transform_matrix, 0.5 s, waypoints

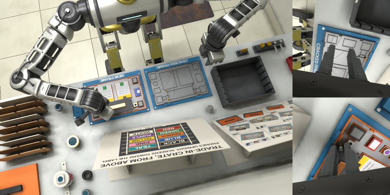R 402 -203 24, -1 1 -100, -73 -68 0, 13. L 310 255 111, 0 0 -100, 100 -1 0, 25. Base. Camera 668 -67 989, -29 5 -96, 25 97 -2
right matrix: 0.682 -0.731 -0.011 0.402 -0.731 -0.682 0.011 -0.203 -0.015 0.001 -1.000 0.024; gripper: 0.013
left matrix: 0.006 1.000 -0.004 0.310 1.000 -0.006 0.001 0.255 0.001 -0.004 -1.000 0.111; gripper: 0.025
base: 0.000 0.000 0.000

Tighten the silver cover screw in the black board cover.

right matrix: 0.986 0.166 -0.015 0.402 0.166 -0.986 -0.002 -0.203 -0.015 -0.001 -1.000 0.024
left matrix: 0.006 1.000 -0.004 0.310 1.000 -0.006 0.003 0.255 0.003 -0.004 -1.000 0.111
